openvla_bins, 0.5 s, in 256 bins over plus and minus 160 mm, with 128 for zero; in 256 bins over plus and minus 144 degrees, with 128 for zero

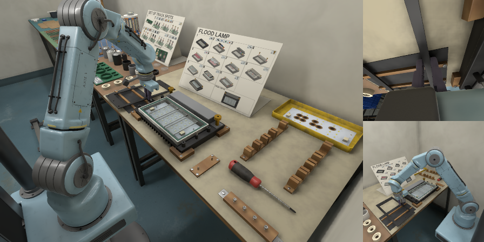R -162 -121 951, -1 81 58, 62 46 -63, 13. Base. Camera 499, -3 -79 -61

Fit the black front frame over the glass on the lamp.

128 108 109 128 129 129 0 128 128 128
